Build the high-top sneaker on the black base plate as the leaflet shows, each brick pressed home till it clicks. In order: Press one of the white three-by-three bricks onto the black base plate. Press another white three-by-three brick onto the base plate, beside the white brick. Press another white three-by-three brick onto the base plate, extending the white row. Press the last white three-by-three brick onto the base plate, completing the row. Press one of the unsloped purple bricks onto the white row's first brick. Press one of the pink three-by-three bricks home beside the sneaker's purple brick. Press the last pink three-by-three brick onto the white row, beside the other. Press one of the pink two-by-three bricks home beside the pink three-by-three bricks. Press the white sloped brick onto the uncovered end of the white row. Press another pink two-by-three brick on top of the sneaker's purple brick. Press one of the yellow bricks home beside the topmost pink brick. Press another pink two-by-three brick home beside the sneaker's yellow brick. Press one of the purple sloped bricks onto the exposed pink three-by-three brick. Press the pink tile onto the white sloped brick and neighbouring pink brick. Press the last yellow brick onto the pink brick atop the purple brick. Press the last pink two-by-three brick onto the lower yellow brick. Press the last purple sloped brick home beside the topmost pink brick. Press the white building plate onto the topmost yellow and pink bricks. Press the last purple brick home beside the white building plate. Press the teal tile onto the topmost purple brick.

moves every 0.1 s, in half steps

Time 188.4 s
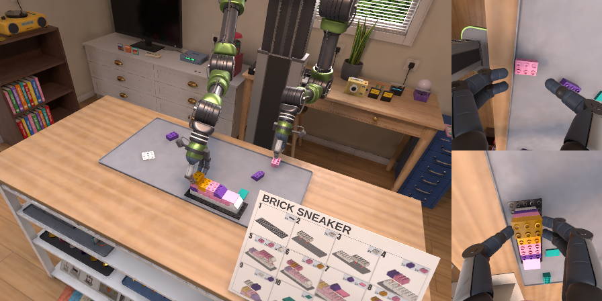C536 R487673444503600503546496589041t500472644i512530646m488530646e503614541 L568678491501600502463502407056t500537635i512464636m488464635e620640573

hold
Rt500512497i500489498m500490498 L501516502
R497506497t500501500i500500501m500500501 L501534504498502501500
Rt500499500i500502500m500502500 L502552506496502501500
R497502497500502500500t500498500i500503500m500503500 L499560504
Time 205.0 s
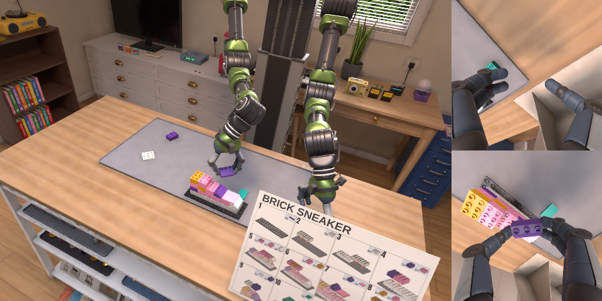C536 R512664444504600496595498533041t500471645i512529647m488529646e517608535 L579667402499600502535502407055t500537635i512464636m488464635e594618498

R444498462508384506500
R448502463505392503500
R458508470502416501500
R471514477500440500500
R484522486500468500500
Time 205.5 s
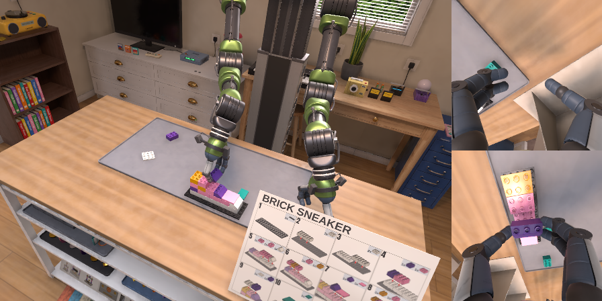C536 R502664438501600502548498587041t500471645i512529647m488529646e510608535 L579667402499600502535502407055t500537635i512464636m488464635e594618498

R491526490
R496524493
R498520494
hold
hold
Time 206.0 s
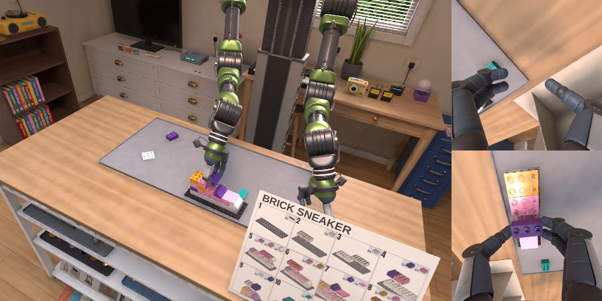C536 R502668437501600502546498589041t500471645i512529647m488529646e509608535 L579667402499600502535502407055t500537635i512464636m488464635e594618498

hold
hold
R495516495499500498500
R491526496499502496500
R491534496
R491534496
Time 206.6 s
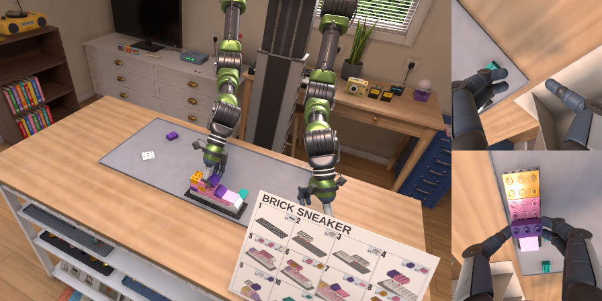C536 R501670437502600502546497589041t500471645i512529647m488529646e509608535 L579667402499600502535502407055t500537635i512464636m488464635e594618498

R495528495
R495522495
R496516495
R496516495
R497516497
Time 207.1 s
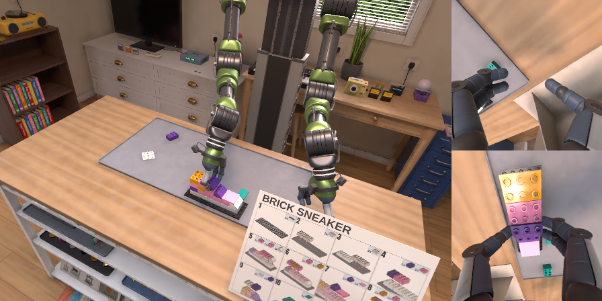C536 R501674438503600502546497589041t500471645i512529647m488529646e509608535 L579667402499600502535502407055t500537635i512464636m488464635e594618498

R497516497
R496522493502500499500t500524492m500478493
R495528489
R495532491
R496536493
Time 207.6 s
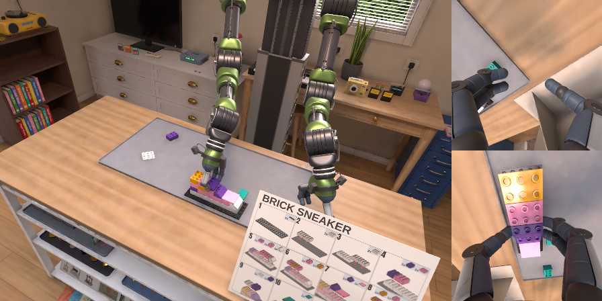C536 R501675437503600502546497589041t500471644i512530646m488530646e508606533 L579666403499600502535502407055t500537635i512464636m488464635e594617498

R496534495500500500500
R496530495498500501500t500524492i500478494m500479495
R497518497
R497508497500500500500
R497506497
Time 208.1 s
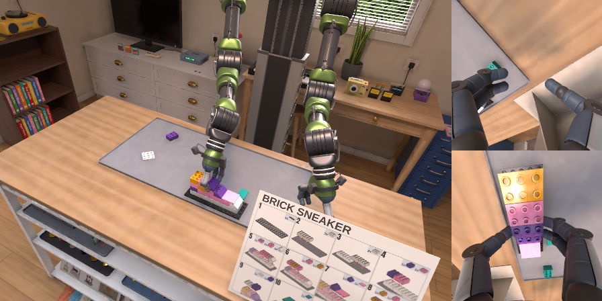C536 R501675437503600501546498589041t500472644i512530646m488530646e508607534 L579667403499600502535502407055t500537635i512464636m488464635e594617498

hold
hold
hold
hold
hold
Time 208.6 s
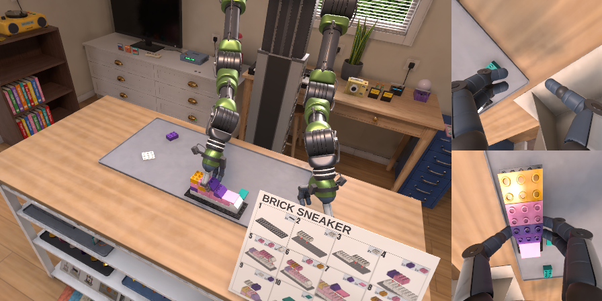C536 R501675437503600502546497589041t500471644i512530646m488530646e508608535 L579667402499600502535502407055t500537635i512464636m488464635e594618498

Rt500513497i500489498m500489498
R496506495t500501500i500500501m500500501
R496504495t500499500i500502500m500502500
R496502495t500498500i500503500m500503500
R495488495t500497500i500504500m500504500
R490470501t500492500i500508500m500507500
R471444516t500487500i500510500m500510500
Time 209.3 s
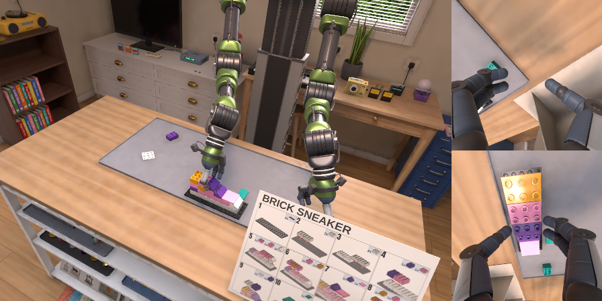C536 R500673438503600501546498589051t500467645i512534647m488535647e508609536 L579667402499600502535502407055t500537635i512464636m488464635e594618498

R451428534t500489501
R426428554
R416442563
R424472555
R444496538i500501500
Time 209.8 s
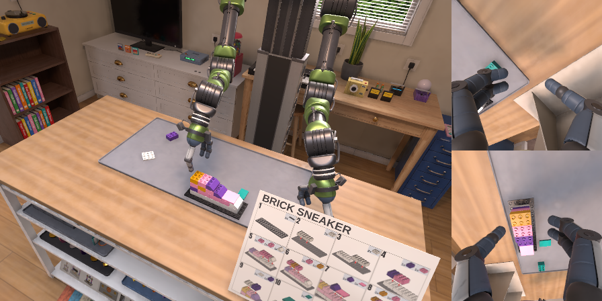C536 R488659448503600501546498589070t500456646i512542647m488543647e503618545 L579666402499600502535502407055t500537635i512464636m488464635e594618498

R468508519
hold
hold
hold
hold
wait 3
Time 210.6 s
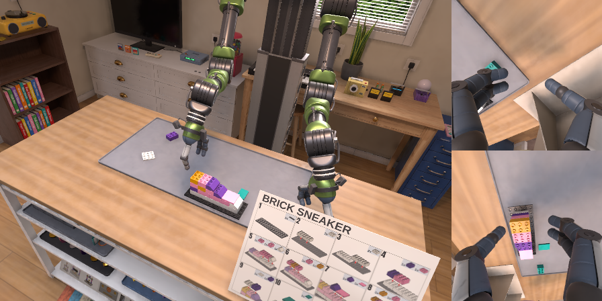C536 R484660451503600501546498589070t500456646i512543647m488543647e502620547 L579667402499600502535502407055t500537635i512464636m488464635e594618498

R497506497
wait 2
Rt500499500i500502500m500502500
Rt500491502i500509502m500509502
Rt500481502i500515502m500520502
R497504497t500475500i500526500m500523501
Rt500478498i500519499m500522498
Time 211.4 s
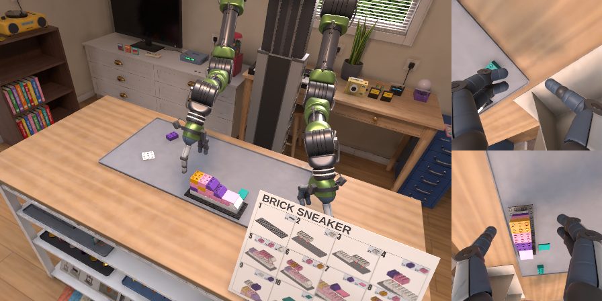C536 R484660451503600501546498589110t500435647i512562649m488563649e502620547 L579667402499600502535502407055t500537635i512464636m488464635e594618498

Rt500486498i500516498m500515498
Ri500508498
Ri500505499
hold
R490502501500502500500t500508500i500492500m500491500
R480498510500506500500t500512500i500488500m500487500
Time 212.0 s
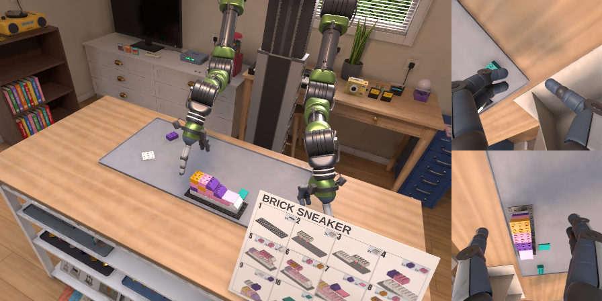C536 R484660451503600501546498589126t500426646i512572647m488573647e502620547 L579667402499600502535502407055t500537635i512464636m488464635e594618498

R458500528500514500500i500489500
R431508550501526502500t500510499i500490499m500490499
R405522570499536502500t500511500i500489500m500490500
R388532583499544502500t500511500i500489500m500489500
R380542590499546502500t500512500i500488500m500488500
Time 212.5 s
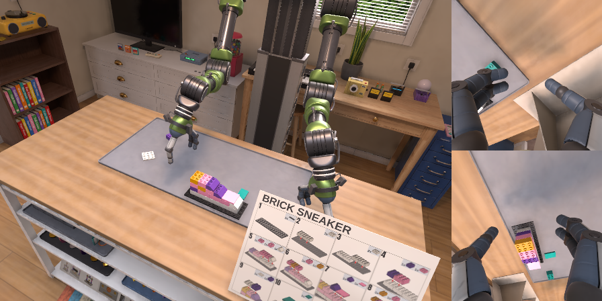C536 R470661462502600500562499578092t500444646i512554647m488554647e498625555 L579667402499600502535502407055t500537635i512464636m488464635e594618498

R378548592499548502500t500511499i500489498m500489499
R380556592499550504500t500511494i500489493m500489494
R380560590499550504500t500512489i500488488m500488489
R385564586499548504500t500512486i500489488m500489487
R394566580499544504500t500506499i500496500m500496500
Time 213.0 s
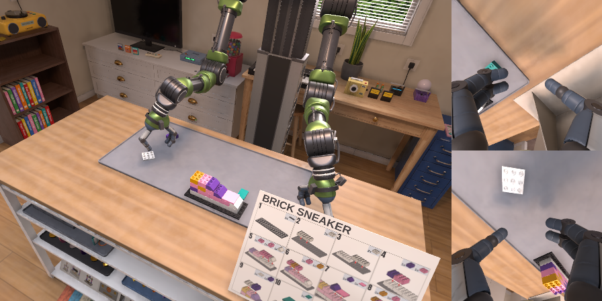C536 R447670480500600499584501555059t500461639i512537638m488537640e493631567 L579667402499600502535502407055t500537635i512464636m488464635e594618498

R413564566501536504500t500502497i500499497m500499497
R440558546501526504500t500503499i500499499m500499499
R465542524t500511494i500492495m500491495
R484526509501506502500t500502494i500498495m500498494
Rt500504498i500497499m500497499
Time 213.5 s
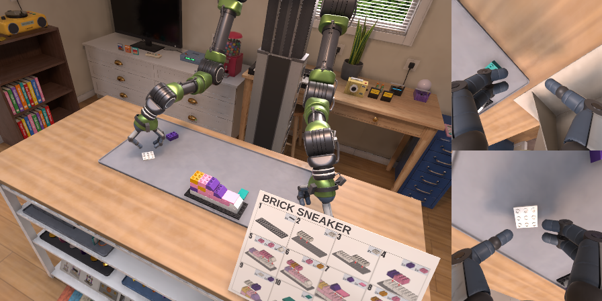C536 R433681491498600499593503536041t500472631i512529633m488529633e491632571 L579666402499600502535502407055t500537635i512464636m488464635e594618498

Rt500496498i500502498m500502497
hold
hold
R498516499
R498526499502502499500
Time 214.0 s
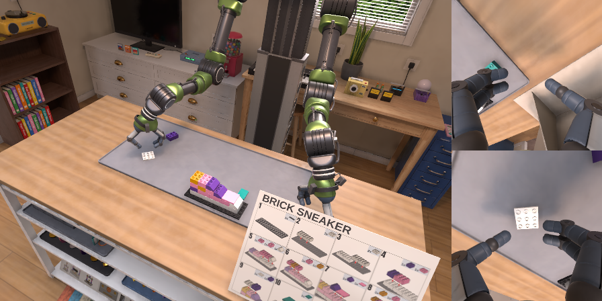C536 R433682491497600499593503536047t500468629i512531631m488531631e491632571 L579666402499600502535502407055t500537635i512464636m488464635e594618498

R498540501
R499546498
R499548498
R499544498
R497534497
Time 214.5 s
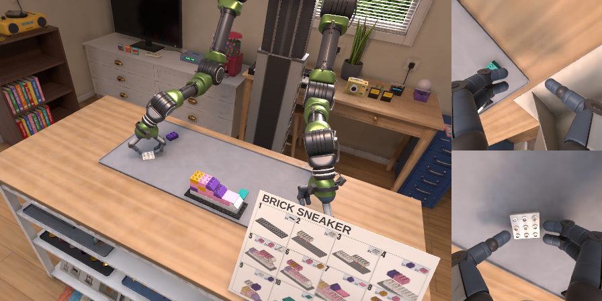C536 R433690492498600500594502535047t500468629i512531631m488531631e491632571 L579667402499600502535502407055t500537635i512464636m488464635e594618498

R497524497
R497516497
hold
hold
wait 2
R499506496t500508500i500491500m500492500
